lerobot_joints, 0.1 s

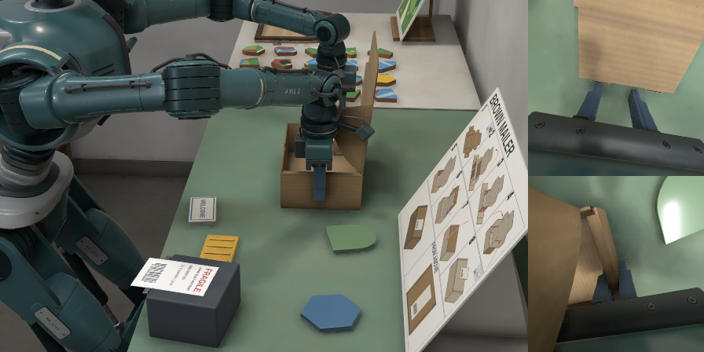R joints 104 19 -116 79 106 -73 54, 529 -94 36, 2 -1 -100, 1 -100 1, 9. L joints 84 47 -88 79 86 -87 -59, 538 299 13, 0 0 -100, -100 3 0, 40. Torso joints 337. Base. Camera 565 -1488 814, -9 88 -47, 100 9 -1
{"right_j1.pos": 104.0, "right_j2.pos": 19.1, "right_j3.pos": -115.5, "right_j4.pos": 79.1, "right_j5.pos": 106.2, "right_j6.pos": -72.8, "right_j7.pos": 54.3, "right_grip.pos": 8, "left_j1.pos": 83.9, "left_j2.pos": 47.0, "left_j3.pos": -88.2, "left_j4.pos": 79.1, "left_j5.pos": 86.3, "left_j6.pos": -86.6, "left_j7.pos": -59.3, "left_grip.pos": 36, "t1.pos": 337.2, "forward.pos": 0.0, "left.pos": 0.0, "turn_left.pos": 0.0}

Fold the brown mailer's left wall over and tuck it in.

{"right_j1.pos": 103.2, "right_j2.pos": 18.5, "right_j3.pos": -116.1, "right_j4.pos": 78.0, "right_j5.pos": 106.3, "right_j6.pos": -73.3, "right_j7.pos": 54.1, "right_grip.pos": 0, "left_j1.pos": 83.3, "left_j2.pos": 50.0, "left_j3.pos": -87.3, "left_j4.pos": 85.2, "left_j5.pos": 83.5, "left_j6.pos": -82.1, "left_j7.pos": -55.2, "left_grip.pos": 36, "t1.pos": 336.8, "forward.pos": 0.0, "left.pos": 0.0, "turn_left.pos": 0.0}
